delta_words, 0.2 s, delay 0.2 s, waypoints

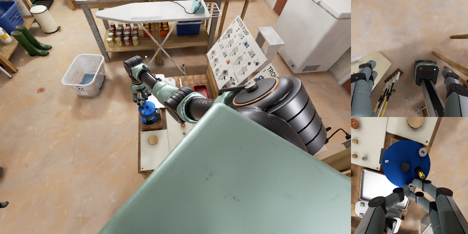R -176 705 564, 0 100 0, -90 -1 -44, 0, tips 0 -7 144, 12 13 146, -12 -1 143. L -597 588 -8, 0 100 0, 64 0 77, 126, tips 0 75 145, 12 -74 147, -12 -74 147. Base. Head -50 57. Camera 1674, 0 84 54, 100 0 0

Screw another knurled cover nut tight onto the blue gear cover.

R right 2 near 2 cw 25t500518490i500481492m500493496 L right 0 B500500500
